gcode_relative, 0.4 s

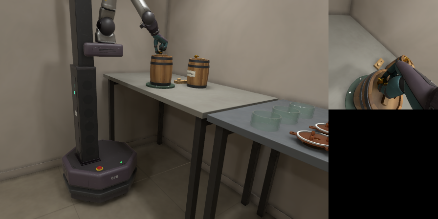R 346 -207 1011, 0 0 -100, 100 10 0, 2, tips 15 34 124, 16 57 126, 6 44 69, -10 40 61, -21 40 55. Base. Camera -486 -1409 1073, 57 76 -29, 81 -58 6

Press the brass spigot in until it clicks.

G91 G1 X0.0 Y0.0 Z-0.4 A0.0 B0.0 C-0.5 S0.0
M100 (thumb) 0.5 4.5 -1.9
M100 (index) 0.8 -4.8 -2.0
M100 (middle) 0.1 0.1 -2.7
M100 (ring) 0.1 1.2 -2.4
M100 (little) -0.6 0.2 -2.5
